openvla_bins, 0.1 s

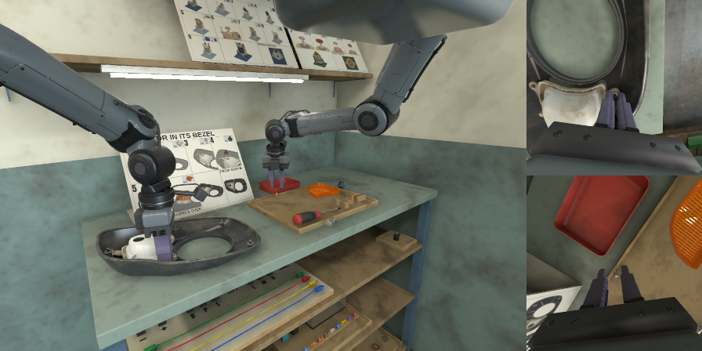R 53 30 1044, 6 90 44, 98 3 -19, 26. L -214 178 594, 3 96 26, 23 25 -94, 8. Base. Camera 1217, -2 -96 -26

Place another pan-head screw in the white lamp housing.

128 128 128 128 128 128 70 128 130 129 128 128 128 20 128 128 128
